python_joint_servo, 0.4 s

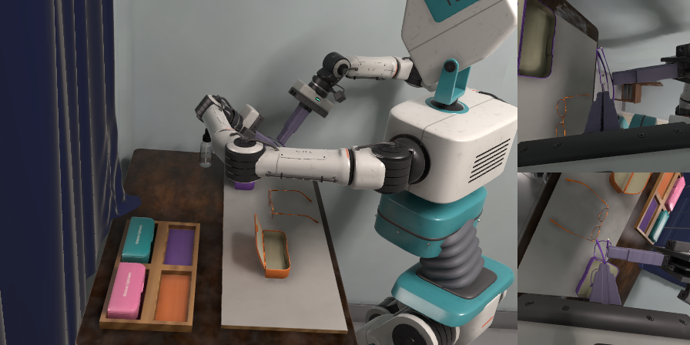R joints 94 21 -85 94 -88 62 -86, 498 80 188, 19 52 -83, 29 78 56, 0. L joints 85 46 -88 76 -38 81 4, 476 123 167, -28 -77 -57, -20 -54 82, 2. Torso joints 272. Base. Camera -542 1287 940, 60 -64 -48, -69 -71 10
right.servo_j([1.646, 0.371, -1.486, 1.644, -1.527, 1.088, -1.501])
right.gripper.move(0.000)
left.servo_j([1.486, 0.808, -1.530, 1.324, -0.666, 1.415, 0.067])
left.gripper.move(0.002)
torso.move(0.272)
base.move(0.000, 0.000, 0.000)

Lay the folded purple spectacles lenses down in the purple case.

right.servo_j([1.640, 0.369, -1.491, 1.649, -1.536, 1.082, -1.494])
right.gripper.move(0.014)
left.gripper.move(0.000)
